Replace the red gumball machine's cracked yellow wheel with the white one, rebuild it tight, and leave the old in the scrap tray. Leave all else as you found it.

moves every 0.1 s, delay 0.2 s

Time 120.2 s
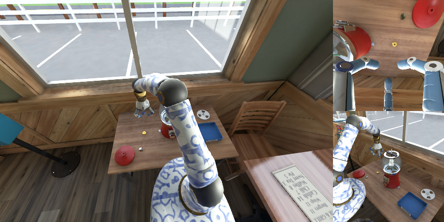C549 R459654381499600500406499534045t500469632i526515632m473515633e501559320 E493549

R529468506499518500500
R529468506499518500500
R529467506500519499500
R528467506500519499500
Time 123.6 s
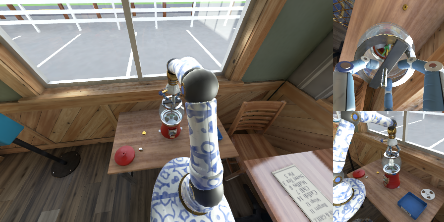C549 R507633390500600501487499599045t500469632i526515633m473515633e518547312 E493549

Rt500511500i490494500m511494500
Rt500499499i500500499m500500499
Rt500501497i499498496m501499496
Rt500503496i497497495m502497495
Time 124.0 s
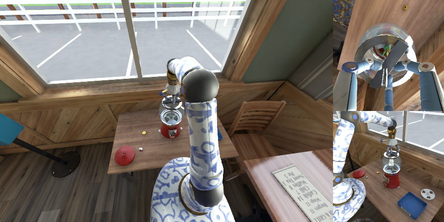C549 R507632389500600501487499599026t500477634i517511634m483511634e518547312 E493549

R500500500
Rt500507497i495496498m504496498
Ri496496499m503496499
Ri497496499
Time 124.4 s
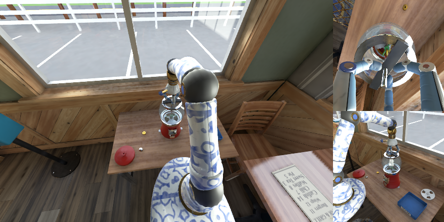C549 R507633389500600501487499599026t500476632i516510630m483510630e518547312 E493549

Rt500506498
hold
R500496500
R500488500i498495498m502495498
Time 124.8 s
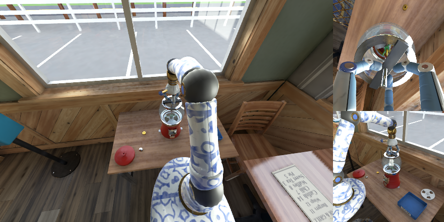C549 R507633389500600501487499599024t500476632i515510631m484510631e518547312 E493549

R500481500500500501500
R500475500
R500472501
R500470501
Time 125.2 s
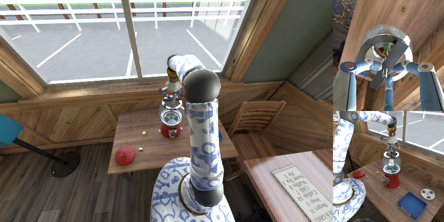C549 R507627389500600501487499599024t500476632i515510631m484510631e519546311 E493549

R498470499500499500500
R493470496499498500500i499494498
R484475492499496500500
R476486488500494500500
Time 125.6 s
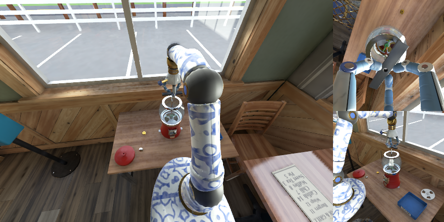C549 R506614389499600501486499599024t500476632i515510631m484510631e519545309 E493549

R468498484500492500500t500507496m501495498
R461510481500490500500t500506497i496497497m504497497
R458520479500489500500
R459527479500488500500
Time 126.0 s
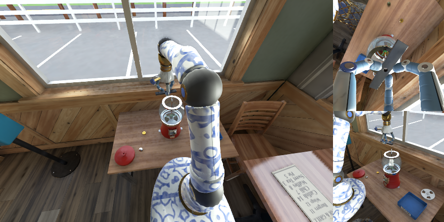C549 R496609384499600500478500597024t500476632i515510631m484510631e517543306 E493549

R463531480500489500500
R465535482500490500500
R468539483499491501500
R471543485499492501500
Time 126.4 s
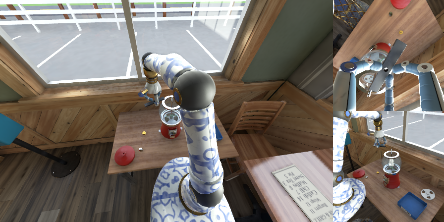C549 R477622375500600500460500592022t500477632i513510630m486511630e512543303 E493549

R477546488500493501500
R482547490501494500500i499496499
R486550492500496500500
R489551494500497501500
